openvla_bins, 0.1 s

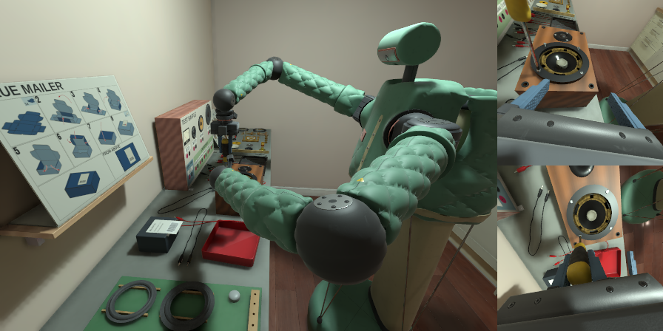R -99 -67 1009, -1 92 40, 99 7 -15, 29. L -26 80 972, 29 17 94, 94 15 -32, 110. Base. Camera 1443, 1 -92 -40

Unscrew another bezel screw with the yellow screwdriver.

128 128 128 128 90 111 44 128 128 128 128 128 128 255 128 128 128
